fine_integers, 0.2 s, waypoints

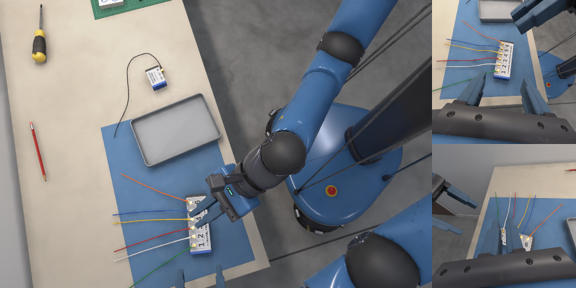R 608 155 156, 76 21 -62, 26 -97 0, 13. L 642 265 120, -13 -69 -71, -98 19 0, 66. Camera 588 222 840, -8 -29 -96, -96 29 -1
60834,15483,15577,-26983,-3546,-13145,1332,64186,26463,11998,15688,-18944,6502,6600

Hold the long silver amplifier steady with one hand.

60860,15494,13636,-26979,-3545,-13150,1332,64212,26474,10056,15692,-18940,6504,6600
